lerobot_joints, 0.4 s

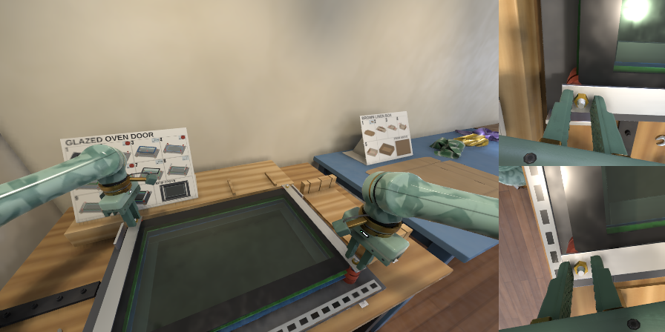R joints 98 61 -88 121 122 -109 -19, 438 -263 130, 0 0 -100, 91 41 0, 21. L joints 92 54 -78 84 121 -114 -15, 565 365 128, 0 1 -100, -99 -15 -1, 21. Torso joints 246. Base. Head 0 30. Camera 197 0 535, 87 0 -50, 0 -100 0
{"right_j1.pos": 98.0, "right_j2.pos": 60.9, "right_j3.pos": -88.4, "right_j4.pos": 121.4, "right_j5.pos": 122.3, "right_j6.pos": -108.5, "right_j7.pos": -19.1, "right_grip.pos": 19, "left_j1.pos": 92.0, "left_j2.pos": 54.1, "left_j3.pos": -78.2, "left_j4.pos": 83.8, "left_j5.pos": 120.9, "left_j6.pos": -113.8, "left_j7.pos": -14.9, "left_grip.pos": 19, "t1.pos": 246.2, "forward.pos": 0.0, "left.pos": 0.0, "turn_left.pos": 0.0, "pan.pos": 0.1, "tilt.pos": 30.0}

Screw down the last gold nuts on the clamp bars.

{"right_j1.pos": 92.0, "right_j2.pos": 60.5, "right_j3.pos": -81.6, "right_j4.pos": 121.3, "right_j5.pos": 123.1, "right_j6.pos": -113.0, "right_j7.pos": -65.2, "right_grip.pos": 19, "left_j1.pos": 95.5, "left_j2.pos": 54.1, "left_j3.pos": -83.5, "left_j4.pos": 83.3, "left_j5.pos": 122.0, "left_j6.pos": -111.1, "left_j7.pos": 21.9, "left_grip.pos": 19, "t1.pos": 246.3, "forward.pos": 0.0, "left.pos": 0.0, "turn_left.pos": 0.0, "pan.pos": 0.1, "tilt.pos": 30.0}
